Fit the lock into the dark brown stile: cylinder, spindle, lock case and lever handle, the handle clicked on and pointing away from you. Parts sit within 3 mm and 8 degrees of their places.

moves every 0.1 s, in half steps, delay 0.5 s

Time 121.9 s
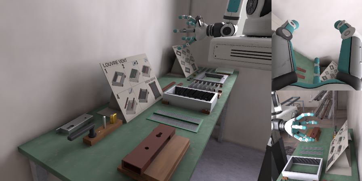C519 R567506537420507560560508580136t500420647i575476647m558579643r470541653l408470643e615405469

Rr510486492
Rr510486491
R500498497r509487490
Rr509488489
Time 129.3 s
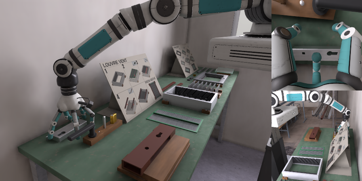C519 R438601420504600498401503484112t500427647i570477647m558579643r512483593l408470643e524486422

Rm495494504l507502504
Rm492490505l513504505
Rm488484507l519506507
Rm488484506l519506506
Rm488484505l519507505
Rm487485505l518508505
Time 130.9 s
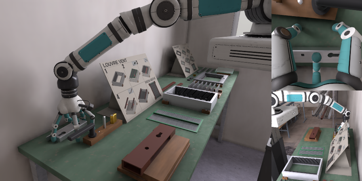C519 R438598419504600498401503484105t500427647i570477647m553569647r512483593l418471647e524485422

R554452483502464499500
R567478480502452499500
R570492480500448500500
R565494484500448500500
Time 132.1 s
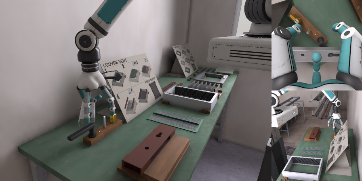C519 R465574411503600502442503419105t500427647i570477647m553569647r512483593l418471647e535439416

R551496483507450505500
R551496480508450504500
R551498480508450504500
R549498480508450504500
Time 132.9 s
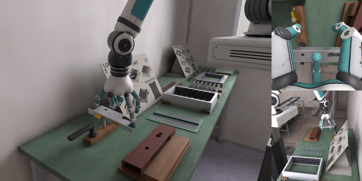C519 R487574404492599510517512402105t500427647i570477647m553569647r512483593l418471647e545425408

R549500474513450500500
R548500473513450500500
R551500473514450501500
R551502473514450501500
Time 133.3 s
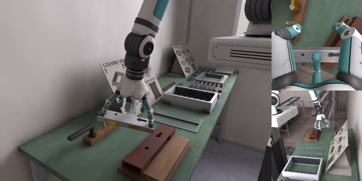C519 R497574399484598514553520418105t500427647i570477647m553569647r512483593l418471647e550421403

R551504470514450498500
R550504469514450498500
R551504467516450500500
R552506469517452499500
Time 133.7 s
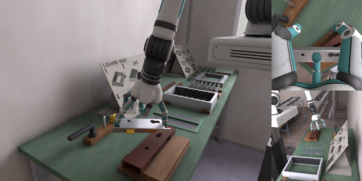C519 R508575392477596518583529451105t500427647i571477647m553569647r512483593l418471647e554419397

R548516473514460498500
R540524477509470498500
R530530483506482498500
R518530490
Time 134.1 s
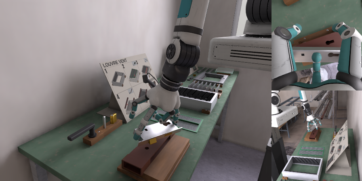C519 R518576385471594519594531485105t500427647i570477647m553569647r512483593l418471647e559419388

R510520497
R506506500
R504500502
hold
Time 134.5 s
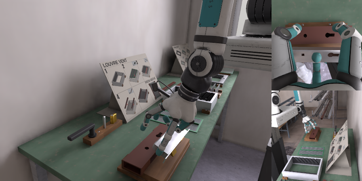C519 R526581380468593520595530511105t500427647i570477647m553569647r512483593l418471647e561423379

hold
hold
hold
hold
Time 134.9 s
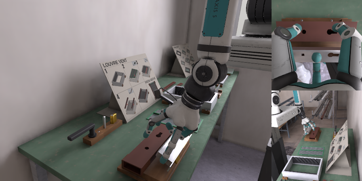C519 R527585379468593520595530511105t500427647i570477647m553569647r512483593l418471647e560426377

R500498503
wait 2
R503498503
hold
R501500502
R503512500501498502500
R504524499503498503500
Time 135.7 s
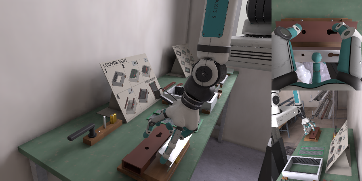C519 R527585379468593520595530511105t500427647i570477647m553569647r512483593l418471647e559426377

R504524499504498507500
R503518500505500509500
R498510504501500504500
R495506507499500498500
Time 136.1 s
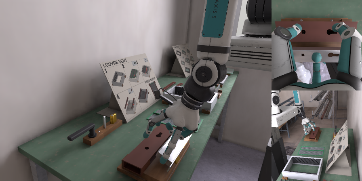C519 R527586379467592520594531512105t500427647i570477647m553569647r512483593l418471647e559427376

R492504509496500493500
R491502511494500492500
R494502508495500494500
R498500504
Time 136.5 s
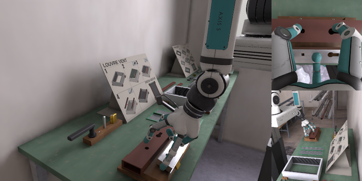C519 R527590379463590523593535513105t500427647i570477647m553569647r512483593l418470647e558433372

hold
hold
R498498501
R497498503
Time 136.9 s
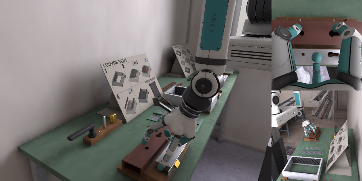C519 R525591380467592520594531512105t500427647i571477647m553569647r512483593l418471647e555432376

R495498504
R494498505
R492498506
R492498506
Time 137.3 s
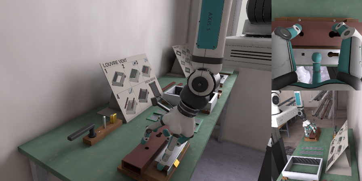C519 R525591380468593519595530512105t500427647i570477647m553569647r512483593l418471647e555432376

R492498506
R494498508
R494498508
R492498506
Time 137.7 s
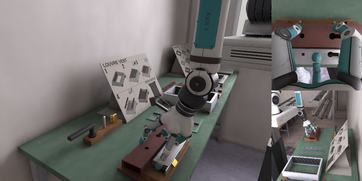C519 R524591381468593519595530512105t500427647i570477647m553569647r512483593l418471647e554432377

R494498505
hold
hold
hold
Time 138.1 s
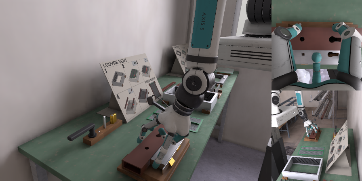C519 R522591382468593519595530512105t500427647i570477647m553569647r512483593l418471647e553432378

Rt500495501i508497499m506509496l490497496
Rt500482496i518494494m508511494l487496494
Rt500482496i518494494m509513493l485495493
R501502502t500483495i516495494m505508495l491498496
Rt500488496m499500500l500502500
Rt500490497i507498498m495496503l505503503
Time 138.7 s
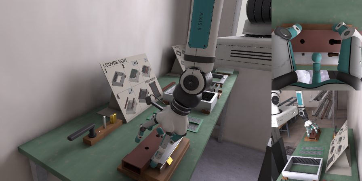C519 R521591383468593519595530512106t500426647i571477647m554570647r512483593l418470647e552432379

R503498503t500491497i506498498l505503503
Rt500491496i506498498
Rt500491495i506498498
Rt500491495i506498498
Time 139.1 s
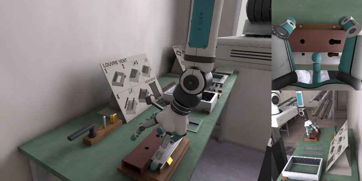C519 R521592383468593519595530512128t500407643i590471641m561581641r512483593l404467641e552432379

Ri505498498
Rm499500500l500501500
R501498502501500502500t500501500
R503490500505500509500
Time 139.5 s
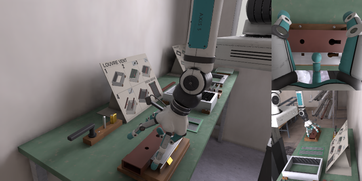C519 R521591383468593519595530512132t500395638i597468639m557577644r512483593l409470644e552432379

R504480499510500515500t500501500
R509472498512502521500t500499499
R512470498513502525500
R518476493514502522500
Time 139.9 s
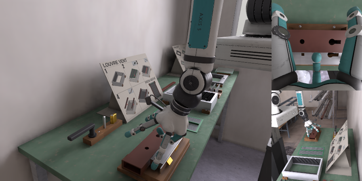C519 R521591383468593520595530512137t500387634i603466636m556577644r512483593l409471644e552432379

R528484487510502515500
R539492478
R545502475501500502500
R531520484
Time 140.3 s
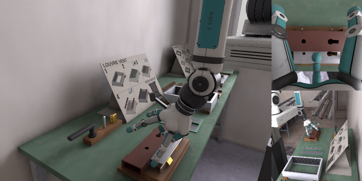C519 R521587383457586526590541514136t500388634i604466636m556577644r512483593l409471644e558431373

R512534495
R489528509500500500500
R474512519
R468502524
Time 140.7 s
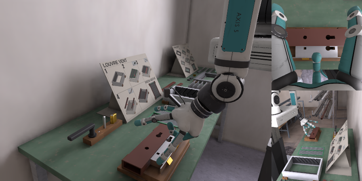C519 R528584378449580532586549516136t500388634i603466636m556577644r512483593l409471644e566432364

R468500524l501499500
R471500519m501499501
R477498516m501498501l503498501
R480498514m501497501
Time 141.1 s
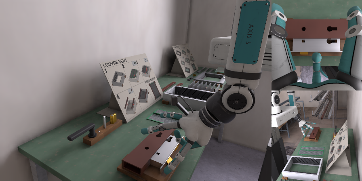C519 R529589378449580532586549516136t500388634i603466636m556577644r512483593l409471644e563438363

R483498511m501496501l503498501
Rm500496501
R498496504
R509482498
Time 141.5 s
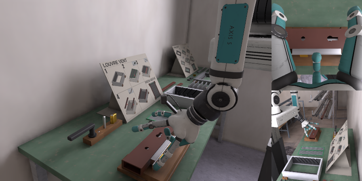C519 R522590382449580532586548516137t500388634i603466636m556578644r512483593l409471644e558438367

R518464490
R518452490m500501500l499501500
R510452497
R504470502
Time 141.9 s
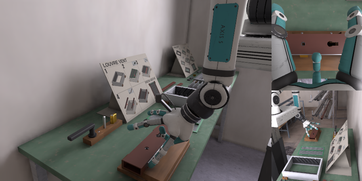C519 R520589384449580532586548516137t500388634i603466636m556578644r512483593l409471644e557437369

hold
hold
hold
R501498502t500511508i494502504m496494502l507502503
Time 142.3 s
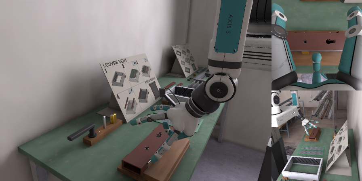C519 R523581382449580532586549516136t500388634i603466636m556575645r512483593l411470644e563429370

Rt500499500i484505509m494492503l510503504
Rt500498499i482506510m488484507l519506507
Ri482506509m488484506l519506506
Rt500499499i481506507m488484505l519506505
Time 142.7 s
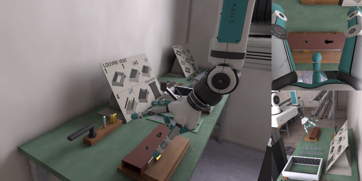C519 R523579382449580532586549516136t500388634i603466636m556577644r512483593l409471644e563428371

Ri481506506m488483503l520506503
Ri481506505m488483502l520506502
Ri481507504m488484501l518506501
Ri481506502m491488499l514505499
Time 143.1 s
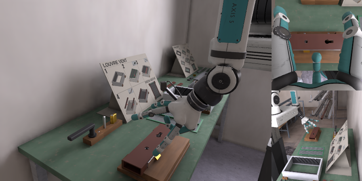C519 R523579382449580532586549516125t500388635i587472646m546564650r512483593l425476650e563428371

Rt500500499m494492498l510503498
Rt500499499i490503499m496494498l507502498
Ri493502499m496495498l507502498
R498498504i494502498m496495497l507502497
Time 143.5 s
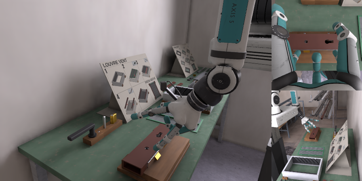C519 R523579382449580532586549516111t500388635i568478652m534547653r512483593l445482653e563428371

R483496520501498502500i494502498m496495497l506502497
R463494539503496503500i495502498m497495497l505502497
R444494558504496502500i494502497m498496497l504502497
R434494571504498502500i495502497l503501498
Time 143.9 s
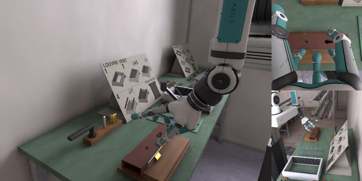C519 R523579382449580532586549516103t500388634i551483653m526536651r512483593l457486652e563428371

R431498576504500502500i495502497m499499499
R431500576506502500500i496501498
R431502576504502499500
R432504578502504499500
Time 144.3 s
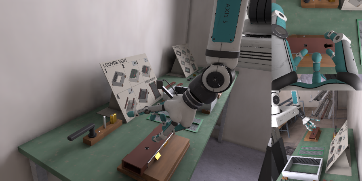C519 R515578389447579532585549519098t500387633i543486650m521529648r512483593l465489648e558428377

R435504578
R435504578499502498500
R437506577494502492500
R441506573489502491500
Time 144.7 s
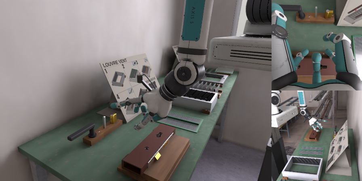C519 R501578404448578535585548520097t500387633i538488647m521528647r512483593l467489647e547429392

R454504560486500493500
R469502544488498495500
R485500523492498496500
R494498508496500498500
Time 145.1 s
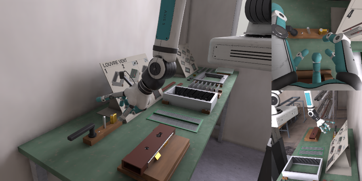C519 R486580422451579536587546518097t500387633i537488647m521528647r512483593l467489647e540432407

hold
R503498500
hold
hold
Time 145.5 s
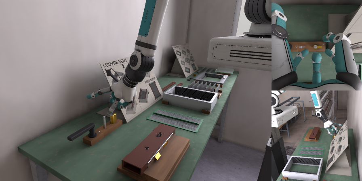C519 R476582433456585528590542514097t500387633i537488647m521528647r512483593l467489647e538432418

hold
hold
R504496499
hold
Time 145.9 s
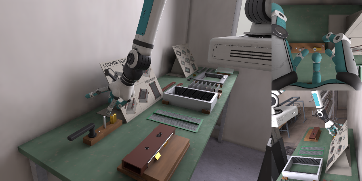C519 R476582434456586527590542513097t500387633i537488647m521528647r512483593l467489647e538432419

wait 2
R503516500
R503532503
R503534503
R503528500
R504516499
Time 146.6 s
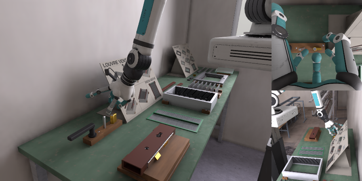C519 R476582434456586527590542513097t500387633i537488647m521528647r512483593l467489647e539432419

hold
hold
Rm494492500l509503500
Rm495493501l508502501
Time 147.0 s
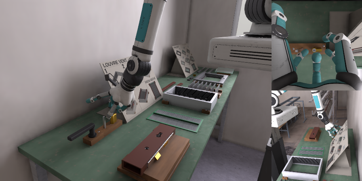C519 R476589434456586527590542513097t500387633i537488647m521528647r512483593l467489647e535438419

Rm495492500l509503500
R501498502500502500500m493491499l511503499
Rm493490497l512504497
R503498500500500500500m492490497l512504497
Rm491489495l513505495
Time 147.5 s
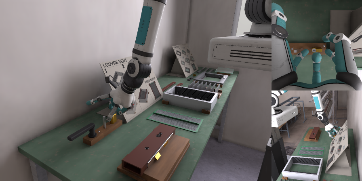C519 R476590434456586527590542513094t500387633i537488647m519526647r512483593l470490647e535439419

Rm490490495l512506495
hold
Rl512507494
hold
